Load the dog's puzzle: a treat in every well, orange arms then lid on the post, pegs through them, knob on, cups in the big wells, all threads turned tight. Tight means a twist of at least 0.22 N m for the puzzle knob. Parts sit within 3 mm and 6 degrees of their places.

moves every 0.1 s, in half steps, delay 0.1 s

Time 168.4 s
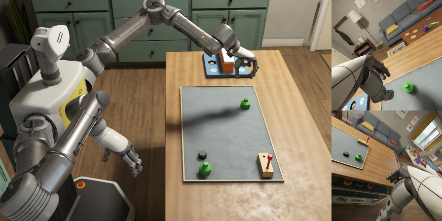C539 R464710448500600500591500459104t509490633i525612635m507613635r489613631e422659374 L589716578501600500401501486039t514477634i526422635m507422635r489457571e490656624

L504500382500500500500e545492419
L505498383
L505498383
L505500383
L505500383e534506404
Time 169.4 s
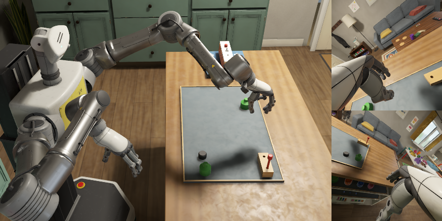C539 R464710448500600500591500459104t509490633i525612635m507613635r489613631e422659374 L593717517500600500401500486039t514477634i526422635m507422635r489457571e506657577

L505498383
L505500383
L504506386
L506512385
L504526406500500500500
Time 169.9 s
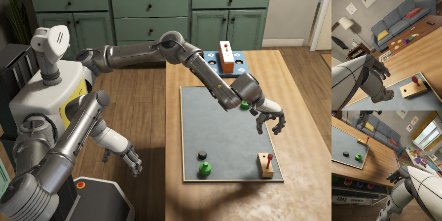C539 R464710448500600500591500459104t509490633i525612635m507613635r489613631e422659374 L595718487500600500401500486039t514477634i526422635m507422635r489457571e505667544

L501542433
L499538468
L499520491
hold
hold
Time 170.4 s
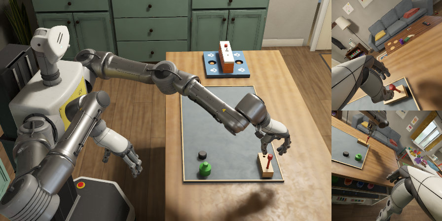C539 R464710448500600500591500459104t509490633i525612635m507613635r489613631e422659374 L597725474499600500401499486039t514477634i526422635m507422635r489457571e500679527

hold
hold
L491514509499500498500t500498500i500502500m500501500
L488526511t501494500i500506500m500505500e519490540
L489528513t501491500i500509500m500508500e513496528
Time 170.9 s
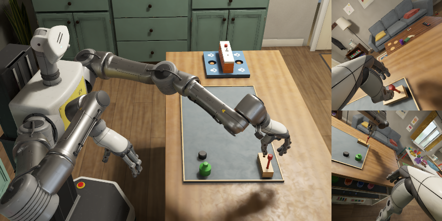C539 R463710447500600500591500459104t509490633i525612635m507613635r489613631e422659374 L596727474500600500401500486037t514476634i526423635m507422635r489457571e503677532

L493520507t502489500i500511500m500510500e502506503
L495512503t502489500i500511500m500511500
Li500506500m500509500
Lt500497500i500504500m500504500
Li499502499m500500499
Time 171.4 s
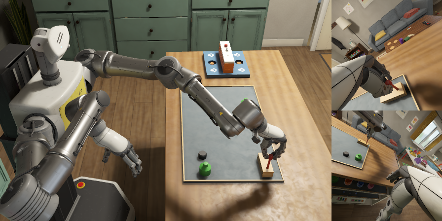C539 R464710448500600500591500459104t509490633i525612635m507613635r489613631e422659374 L596731475500600500401500486011t516463635i526436636m507436635r489457571e503677533

Lt500494498i499505499m500501499r500500498
L495492503t501490496i499506498m500503498r500500497
L495466503t501490497r500500497
L496436508t501490497i499507498m500505499r500500497
L494414529t501490497r500500497
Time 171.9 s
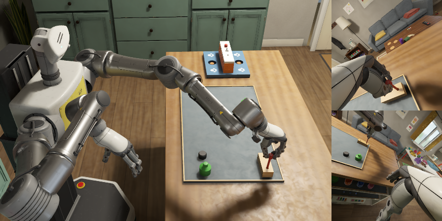C539 R464710448500600500591500459104t509490633i525612635m507613635r489613631e422659374 L596727475500600500401500486010t516462634i526437636m507436634r489457568e503674533

L491412553t501490497r500500497
L490430586t501489497i498507498m499505498r500500497e517428596
L490454606500500500500t501487496i498507497r500499497
L488474617t501486495i498508497m499506497r500499497
L489486619500500500500t501486495r500499497
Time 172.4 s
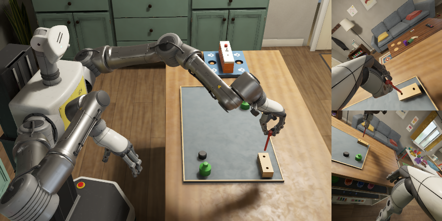C539 R464710448500600500591500459104t509490633i525612635m507613635r489613631e422659374 L594711492501600500401501486009t516462634i526438636m506437635r489456564e506658559

L490490620t501487496m500505498r500499498e498474614
L490490620t501487496e493478606
L487490620t501487496r500498499e486482601
L490492620t501487496e484490598
L490492620t501487496e480494596
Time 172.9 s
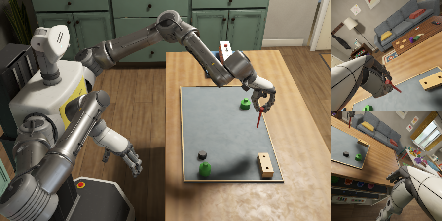C539 R464710448500600500591500459104t509490633i525612635m507613635r489613631e421659374 L592708522502600500401502486008t517462634i526438636m506437635r489454561e503651588

L489492619t501487496e476496591
L489492619t501487496e473498586
L491492617t500487496e471500580
L491492617500500500500t500487496e468504579
L491492617t500487496e466506576
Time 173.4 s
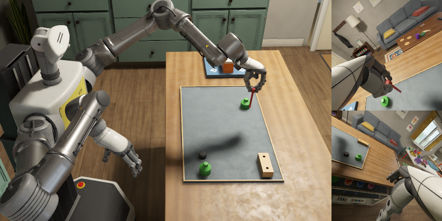C539 R464710448500600500591500459104t509490633i525612635m507613635r489613631e421659374 L590707552502600500401502486008t517462634i526438636m506437635r489453560e495650612

L491492617t500487496e464506570
L490490616t500487496e462506564
L488490614t500487496e463510561
L488490614t500487496e462510557
L491492615502500499500t500487496e463510551
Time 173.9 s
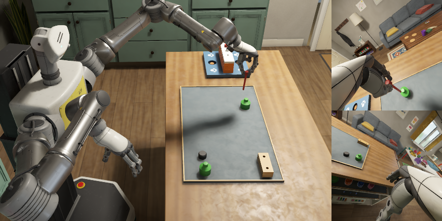C539 R464710448500600500591500459104t509490633i525612635m507613635r489613631e421659374 L587705582502600500401502486008t517462634i526438636m506437635r489453560e484652630

L491492615t500487496e462510547
L490492616t500487496e463512544
L488490614t500487496e466512539
L488490614t500487496e468512535
L490490616t500487496e469508529
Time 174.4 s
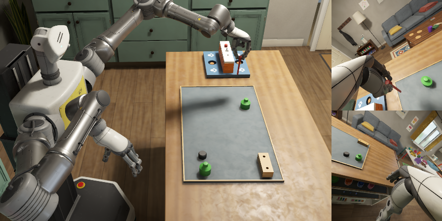C539 R464710448500600500591500459104t509490633i525612635m507613635r489613631e421659374 L585703611503600500401503486008t517462634i526438636m506437635r489453560e473655641

L491490615502498499500t500487496
L491490615t500487496
L490492613t500487496
L488494614t500487496
L488500614t500487496
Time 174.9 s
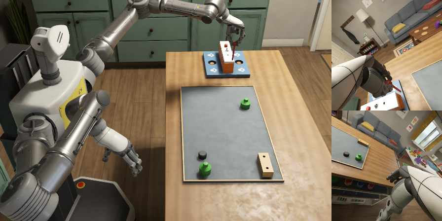C539 R464710448500600500591500459104t509490633i525612635m507613635r489613631e422659374 L583702641503600500401503485008t517462634i526438636m506437635r489453560e467657647

L490510606t500487496
L493524579500500497500t500487495
L495534548t500487495e504508502
L495524521t500487496
L498506504t499488496
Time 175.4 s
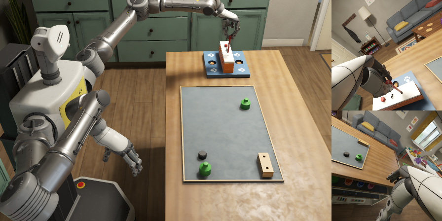C539 R464710448500600500591500459104t509490633i525612635m507613635r489613631e422659374 L582708662503600500401503486008t517462634i526438636m506437635r489453560e466660649

Lt499488496
Lt499487496
Lt499487496
L497498492t499487496
L499496488t499487496
L499496491t499487496
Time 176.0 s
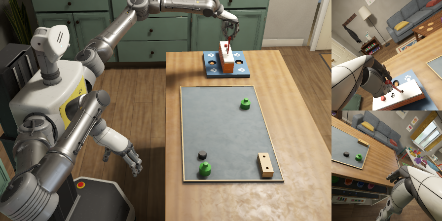C539 R464710448500600500591500459104t509490633i525612635m507613635r489613631e422659374 L582708662504600500401504486008t517462634i526438636m506437635r489453560e466660649

L498496494t499487496
Lt499487496
Lt499487496
Lt499487496
L497498500t499487496
L497500500t499487496
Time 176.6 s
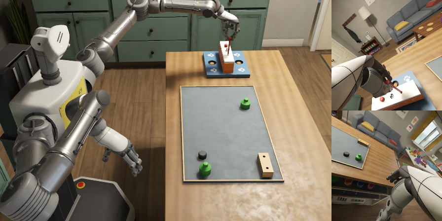C539 R464710448500600500591500459104t509490633i525612635m507613635r489613631e422659374 L582708661504600500401504485008t517462634i526438636m506437635r489453560e466660649

Lt499488496
L496500498t499488496
L496504498t499487496
L496508498t499487496
L496510498t499487496
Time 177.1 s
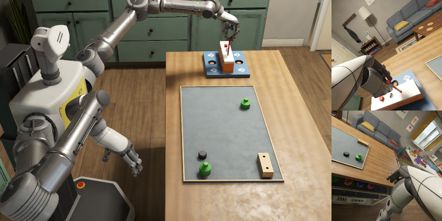C539 R464710448500600500591500459104t509490633i525612635m507613635r489613631e422659374 L582710661504600500401504485008t517462634i526438636m506437635r489453560e466661650

L499510498t499488496
Lt499488496
Lt499488496
Lt499487496
Lt499488496
L496500498t498488496
L496510498t498488496
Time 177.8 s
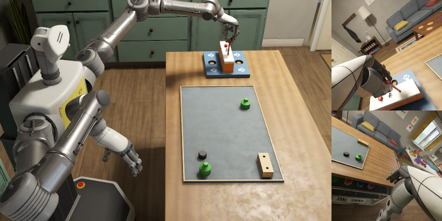C539 R464710448500600500591500459104t509490633i525612635m507613635r489613631e422659374 L582712661504600500401504486008t517462634i526438636m506437635r489453560e466661650

L496520498498502501500t498488496
L497528500t498488496
L497534500t498488496
L496536498t498488496
L496536498t498488496
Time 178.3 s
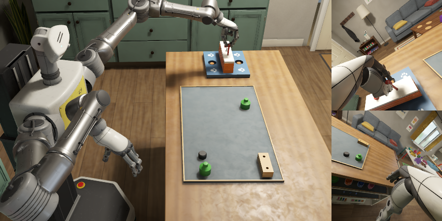C539 R464710448500600500591500459104t509490633i525612635m507613635r489613631e422659374 L582720661503600500401503486008t517462634i526438636m506437635r489453560e467663650

L498536497t498488496
L499536498t498488496
L497532500t498488496
L497526500t498488496
L496514498t498488496
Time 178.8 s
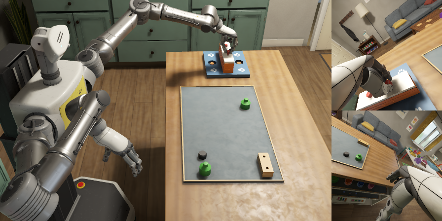C539 R464710448500600500591500459104t509490633i525612635m507613635r489613631e422659374 L582729661503600500401503486008t517462634i526438636m506437635r489453560e467666651

Lt498488496
Lt498488496
Lt498488496
Lt498491497i498506498m500504498
L497498500t499497499i499502499m500501499
L497500500t500501500i500499500m500499500
hold
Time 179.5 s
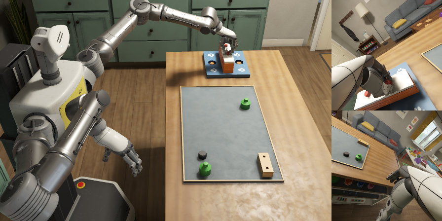C539 R464710448500600500591500459104t509490633i525612635m507613635r489613631e422659374 L581730661503600500401503486010t516463634i526437636m506436635r489453560e467666651

Li500499500m500499500
Lt500501500i500499500m500499500
Lt500503500i500497500m500497500
Lt499507500i500491500m500493500r500501503
L498492497t498510500i500489500m500490500r500501506
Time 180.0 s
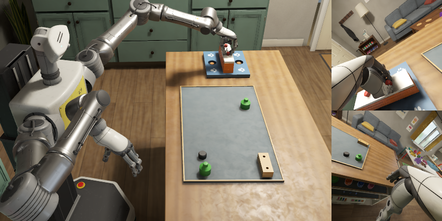C539 R464710448500600500591500459104t509490633i525612635m507613635r489613631e422659374 L581730661503600500401503486015t516465634i526434636m506434635r489453560e467666651

L497466492t498511500i499489500m500489500r500501506
L493438483502498499500t498511500i499490500m500489501r500501506e493478497
L483432453500496500500t498510500i499490500m500490501r500502505e483472500
L475446417500494500500m500493500
L470472396500494500500r500501502
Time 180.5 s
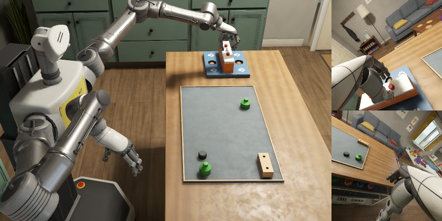C539 R464710448500600500591500459104t509490633i525612635m507613635r489613631e421659374 L580720655504600500401504485048t513481634i525417636m507417636r489456570e463662652

L468494387500494500500r500500501
L467508388498492501500
L466514387500492503500
L467514386500494503500e516492488
L466514384498496501500e523490484
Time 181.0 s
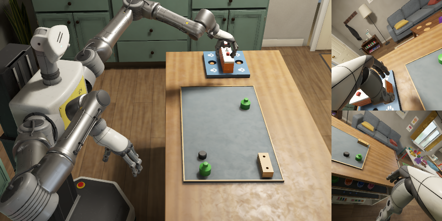C539 R464710448500600500591500459104t509490633i525612635m507613635r489613631e422659374 L572720627503600501403503478052t513483634i525415636m507415635r489456571e462661652

L467514386498494501500e528492480
L467516388498494501500e536494474
L467514386500494503500e541492468
L467514388500494503500e545488463
L467514388500494503500
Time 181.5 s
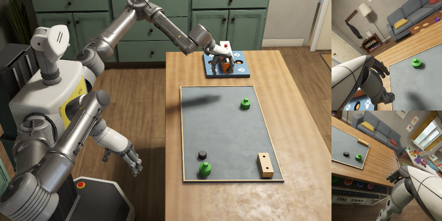C539 R464710448500600500591500459104t509490633i525612635m507613635r489613631e422659374 L564724598503600501404503472052t513483634i525415636m507415635r489456571e470658646

L467514388500494500500
L467514388500494500500
L468514387498494501500
L468514387500494503500e562488428
L467514388500494503500e561486420
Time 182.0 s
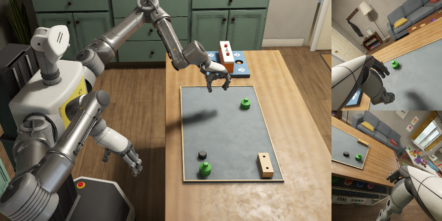C539 R464710448500600500591500459104t509490633i525612635m507613635r489613631e422659374 L556728569503600500406502467052t513483634i525415636m507415635r489456571e484657632

L467512388501494502500e560490415
L467514388500494500500e558496409
L466514387498494501500e554496404
L467514388498494501500e548498399
L468512390500494500500e545500394
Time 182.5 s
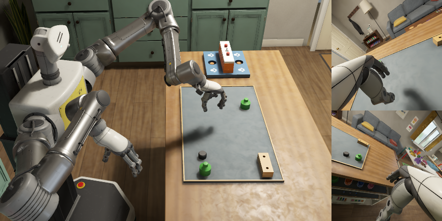C539 R464710448500600500591500459104t509490633i525612635m507613635r489613631e422659374 L548732540501600500408501461052t513483634i525415636m507415635r489456571e498654609

L467514388500494500500e540504390
L468516390498492501500e534508387
L466518391500492503500e527510387
L467522393500494500500e522516383
L469530399500494500500
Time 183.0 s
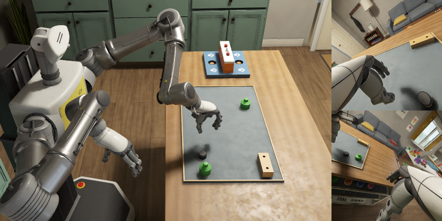C539 R464710448500600500591500459104t509490633i525612635m507613635r489613631e422659374 L541737512500600501411501455052t513483634i525415636m507415635r489456571e506656581

L477542423
L485548452498498501500
L493534480
L497512495
hold
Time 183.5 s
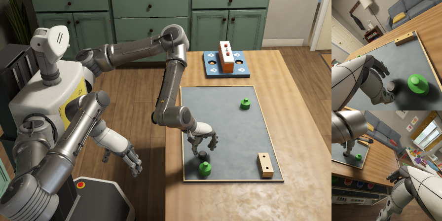C539 R464710448500600500591500459104t509490633i525612635m507613635r489613631e422659374 L537746497500600501412500453052t513483634i525415636m507415635r489456571e508662568

hold
hold
hold
L499500506
L500500507
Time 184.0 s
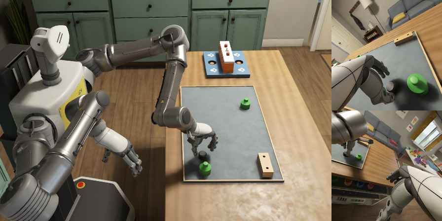C539 R464710448500600500591500459104t509490633i525612635m507613635r489613631e422659374 L537746497500600500412500453052t513483634i525415636m507415635r489456571e508662568

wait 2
L500498503
hold
L498500504t500497500i500503500m500502500
L495512503500498500500t501494500i500506500m500505500
L492524503t502491500i500509500m500509500
L494526502t502489500i500511500m500511500
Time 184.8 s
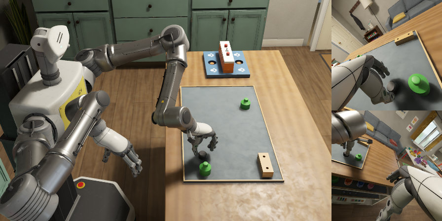C539 R464710448500600500591500459104t509490633i525612635m507613635r489613631e422659374 L536748498500600500412500452045t514480634i525419636m507418635r489456571e509664568

L497518502t502490500i500506500m500511500
Lt501496500i500506500m500505500
Lt500501500i500502500
Lt501491497i500507498m500503498r500500499
L498494501t502480494i499510497m500508497r500500497
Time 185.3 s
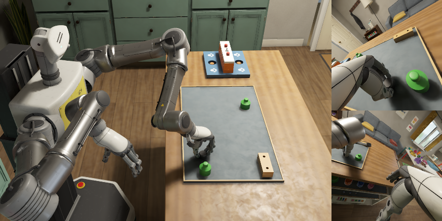C539 R464710448500600500591500459104t509490633i525612635m507613635r489613631e422659374 L536751498500600500412500452029t515473635i525427636m506428635r489456571e509666568

L499474506499496498500t502474492i499513496m500511496e496482501
L501450512499490498500t502477492i498513496r500500497e491468509
L504436529500482500500t502477493i498514496m500511496r500500497e488460518
L509436550500474500500t502477493r500500497
L515448568500468500500t502477493r500500497
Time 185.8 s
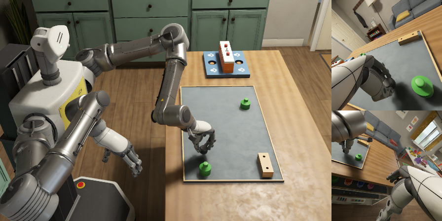C539 R463710448500600500591500459104t509490633i525612635m507613635r489613631e422659374 L537742501501600500417500445024t515469634i526428635m507430635r489456566e507658571

L517464579501468502500t502478493m499510496r500499497
L517480579501470502500t502479494i498513497m499509497r500499497
L515490568500476500500t502480494i498512497m499508497r500499497
L509496543500484500500t501481494
Lt501482495m500507497r500499498
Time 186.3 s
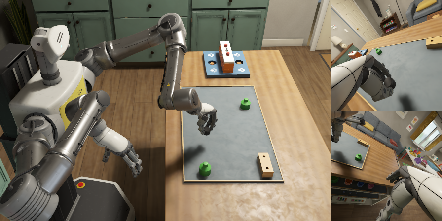C539 R464710448500600500591500459104t509490633i525612635m507613635r489613631e422659374 L541735519501600499433500426024t515470634i526428636m506430635r489455562e506656583

Lt501483496i498511497
Lt501484496m500506498r499498499
Lt501484496i498510497 B500501500
Lt501484496 B498505498
Lt501485496 B495513495
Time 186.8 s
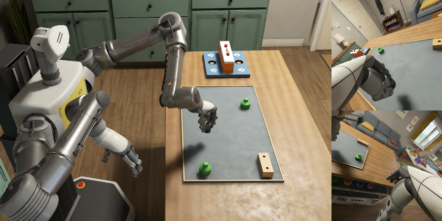C539 R464710448500600500591500459104t509490633i525612635m507613635r489613631e421659374 L541735519500600500434500425025t515470634i526429636m507430635r489453560e506656583

Lt501485496m500505498 B492523491
Lt501485496 B489533488
Lt501485496 B486541485
Lt501485496 B483549482
Lt501485496 B481555480
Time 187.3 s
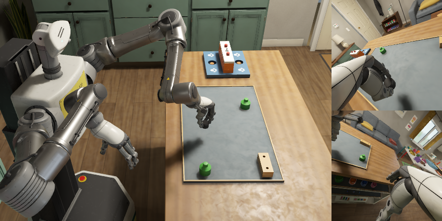C539 R459710461500600500590500456104t509490633i525612635m507613635r489613631e413659391 L539735529500600500431500428025t515470634i526429636m507430635r488453560e506655596

Lt501484496 B480561478
Lt501484496 B479565476
Lt501484496 B478568475
Lt501485496 B477570474
Lt501485496 B476570474
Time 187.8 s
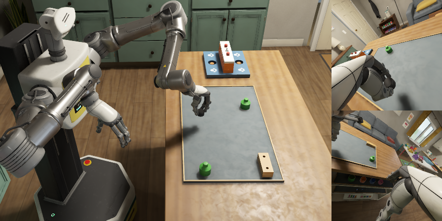C539 R450710492500600500585500448104t509490633i525612635m507613635r489613631e398659424 L536735552500600500424500435025t515470634i526429636m507430635r488453560e509656620

Lt501485496 B477568475
L498498501t501485496 B478566476
Lt501484496 B480562477
Lt501484496 B481557479
Lt501484496 B483550482
